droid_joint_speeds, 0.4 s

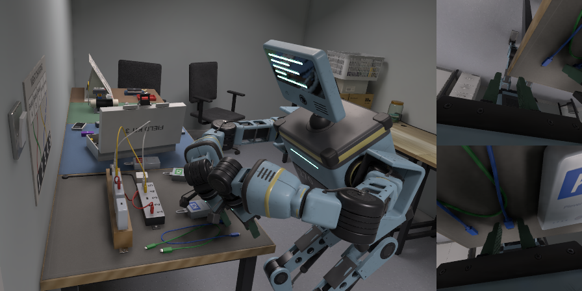R joints 124 -4 -95 59 -61 102 59, 473 48 15, -50 -5 -87, 9 -100 0, 30. L joints 134 39 -98 93 -55 104 62, 456 202 80, -49 -6 -87, 11 -99 0, 30. Torso joints 320. Base. Camera 871 921 630, -35 -87 -35, -94 34 9

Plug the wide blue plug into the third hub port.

[0.01, 0.01, 0.00, 0.02, -0.01, -0.01, 0.02, 1.00, 0.00, 0.00, 0.00, 0.00, 0.00, 0.00, 0.01, 0.72, 0.000, 0.000, 0.001, 0.001]
